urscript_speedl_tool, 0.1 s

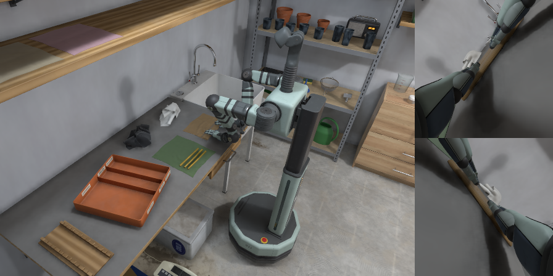R 160 1212 1607, -36 92 14, -86 -39 33, 25, tips 47 87 62, 22 121 81, 4 129 86, -15 122 82. L 90 1210 1489, -26 93 26, 67 36 -65, 25, tips 46 -87 62, 22 -121 81, 3 -128 86, -15 -122 82. Base. Camera 2039, 2 62 78, 100 -3 0

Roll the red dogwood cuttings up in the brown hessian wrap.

speedl(in_tool([0.001, -0.004, 0.008, 0.00, 0.00, 0.00]), a=5) # right
rq_move(176) # right
set_thumb([0.000, 0.000, 0.000]) # right
set_index([0.000, 0.000, 0.000]) # right
set_middle([0.000, 0.000, 0.000]) # right
set_ring([0.000, 0.000, 0.000]) # right
speedl(in_tool([0.000, 0.000, 0.006, 0.00, 0.00, 0.00]), a=5) # left
rq_move(177) # left
set_thumb([0.000, 0.000, 0.000]) # left
set_index([0.000, 0.000, 0.000]) # left
set_middle([0.000, 0.000, 0.000]) # left
set_ring([0.000, 0.000, 0.000]) # left
set_base([0.000, 0.000, 0.00])
